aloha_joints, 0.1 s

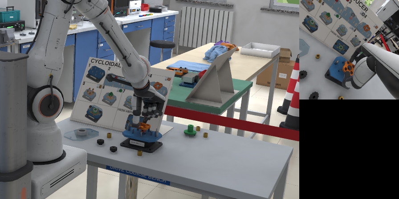R joints 25 7 131 61 18 -89, 545 -144 929, 0 0 -100, 100 -1 0, 27, tips 24 33 156, 24 98 157, 9 64 90, -15 61 80, -31 59 73. Torso joints 536. Base. Camera -1169 -852 1565, 89 36 -27, 39 -92 7
[0.434, 0.130, 2.288, 1.057, 0.315, -1.546, 0.19, 0.024, 0.033, 0.156, 0.024, 0.098, 0.157, 0.009, 0.064, 0.090, -0.015, 0.061, 0.080, -0.031, 0.059, 0.073, 0.536, 0.000, 0.000, 0.000]

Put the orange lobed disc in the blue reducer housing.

[0.437, 0.126, 2.302, 1.153, 0.299, -1.654, 0.08, 0.025, 0.044, 0.152, 0.025, 0.088, 0.153, 0.009, 0.064, 0.089, -0.014, 0.061, 0.080, -0.030, 0.059, 0.074, 0.536, 0.000, 0.000, 0.000]
